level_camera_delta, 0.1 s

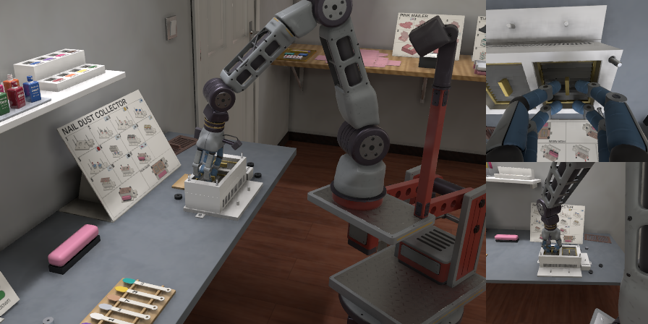R -109 650 1392, -17 98 8, -34 1 -94, 21, tips 18 -16 146, 18 20 146, -18 16 146, -18 -16 146. Base. Camera 1530, 0 40 92, 100 0 0

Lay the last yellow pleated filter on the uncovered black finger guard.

R500500500500500500496t500500500i500496500m500500500r500500500
